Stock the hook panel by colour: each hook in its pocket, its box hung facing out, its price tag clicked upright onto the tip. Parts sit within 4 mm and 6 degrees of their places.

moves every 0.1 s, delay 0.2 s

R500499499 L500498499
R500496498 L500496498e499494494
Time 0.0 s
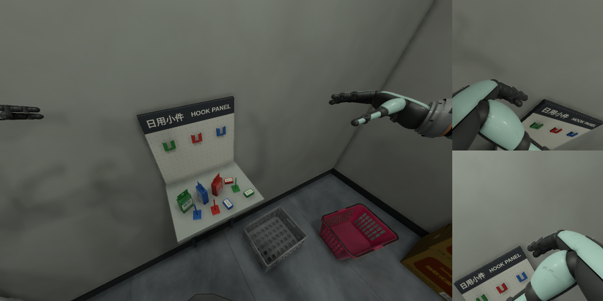C540 R563535326403522512511491599081t513490603i518589604m503590605e629569241 L403529315584525548554470421080t513510603i518411604m503411605e370577243

R500490497e500490498 L500491497e497483480
R500482497501500500500e499482497 L500483496501500500500e495471472
R500476497e498477498 L500477496e495464474
R501473497e498474499 L500473497e496460479
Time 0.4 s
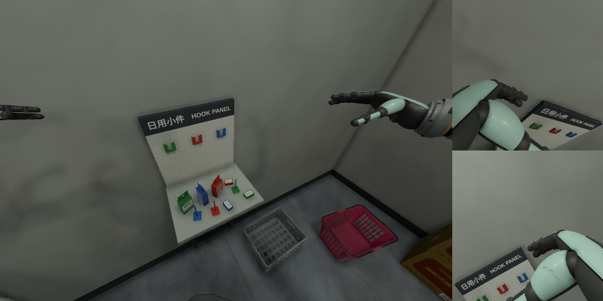C539 R563534327403522512511490599081t513490603i518589604m503590605e629568242 L404529316584525548554470421080t513510603i518411604m503411605e369573237

R501477499e498477499 L501476499e497466485
R501480500e498480499 L501480501e498472490
R500482500e498481498 L500482501e499476491
R500480500e498479498 L500480500e499474491
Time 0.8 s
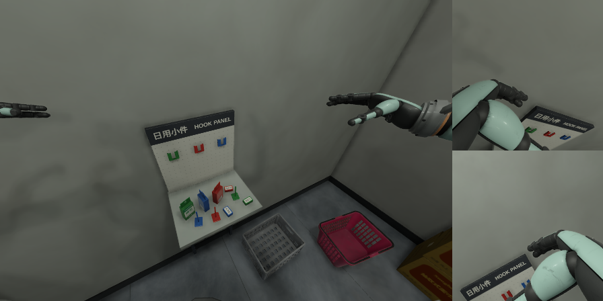C537 R564533331403522513511490599081t513490603i518589604m503590605e629567245 L405528320584525548554470421080t513510603i518411604m503411605e368567234

R500478499e498478498 L501478498e498471491
R500480498e498479498 L501479498e499473492
R501480499e498479498 L500479499e499473493
R501479500e498477499 L500478500e499470492
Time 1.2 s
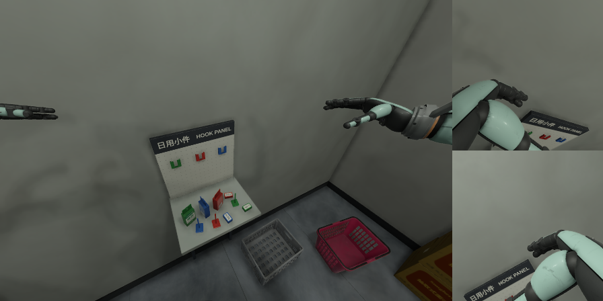C536 R565534333403522513511490599081t513490603i518589604m503590605e629568247 L406529322584525548553470421080t513510603i518411604m503411605e369567234

R501481500e499478498 L501480500e499471491
R501486500e499483497 L501486500e500476491
L501493499e501484493
R501498499499500500500e500497499 Le500494496
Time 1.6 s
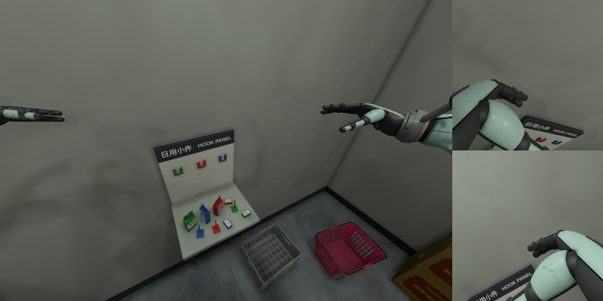C535 R565536336403522513511490599081t513490603i518589604m503590605e629569249 L406531325584525548554470421080t513510603i518411604m503411605e369564233

L500499499499500500500
R500498500500500500500
hold
hold
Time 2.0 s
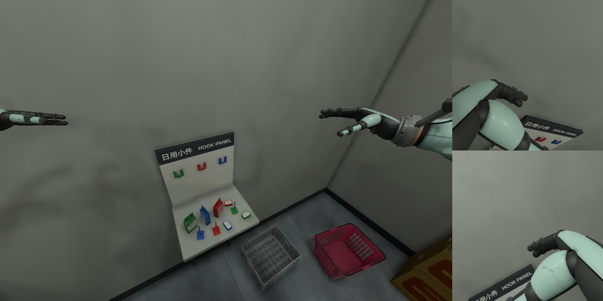C535 R565538336403522512511491599081t513490603i518589604m503590605e629569249 L406532326584526547553470421080t513510603i518411604m503411605e369562231

Rm500498500
Ri498500500m500483498
R501498498i496500500m500460486
Ri495500500m501452466
